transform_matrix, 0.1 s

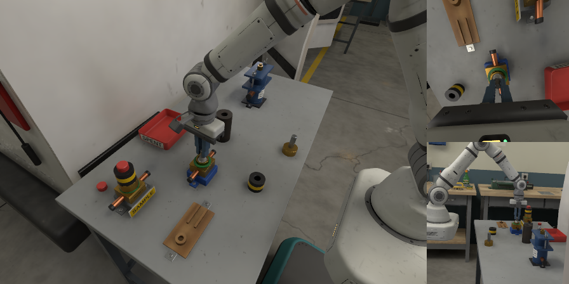R 562 138 906, 0 0 -100, 100 -1 0, 11. Base. Camera 272 515 1387, 41 -61 -68, -81 -58 3
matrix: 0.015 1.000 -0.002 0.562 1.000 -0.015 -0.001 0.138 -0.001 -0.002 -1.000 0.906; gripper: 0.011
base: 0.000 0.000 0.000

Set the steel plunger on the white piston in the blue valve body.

matrix: 0.015 1.000 -0.002 0.562 1.000 -0.015 -0.002 0.138 -0.002 -0.002 -1.000 0.904; gripper: 0.025
